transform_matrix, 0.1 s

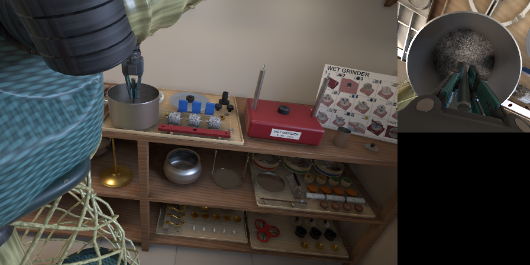R 489 208 135, -1 0 -100, 75 -66 0, 12. Base. Camera -118 -574 581, 69 49 -54, 63 -77 10
matrix: 0.664 0.748 -0.006 0.489 0.748 -0.664 -0.001 0.208 -0.005 -0.003 -1.000 0.135; gripper: 0.012
base: 0.000 0.000 0.000

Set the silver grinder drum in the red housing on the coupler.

matrix: 0.664 0.748 -0.006 0.488 0.748 -0.664 -0.001 0.208 -0.005 -0.004 -1.000 0.143; gripper: 0.000
